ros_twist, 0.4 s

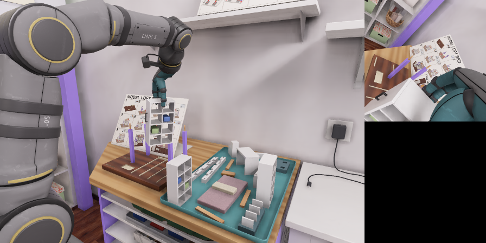R 481 81 322, 3 3 -100, 56 83 4, 30, tips 13 16 104, 20 59 106, 5 58 105. Base. Camera -45 -349 438, 80 54 -26, 55 -83 -2

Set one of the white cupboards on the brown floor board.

twist: {linear: {x: 0.034, y: 0.076, z: -0.164}, angular: {x: -0.01, y: 0.00, z: 0.73}}
gripper: {position: 0.027}
thumb: {thumb_x: 0.000, thumb_y: 0.000, thumb_z: 0.000}
index: {index_x: 0.000, index_y: 0.000, index_z: 0.000}
middle: {middle_x: 0.000, middle_y: 0.000, middle_z: 0.000}
cmd_vel: {linear: {x: 0.000, y: 0.000}, angular: {z: 0.000}}
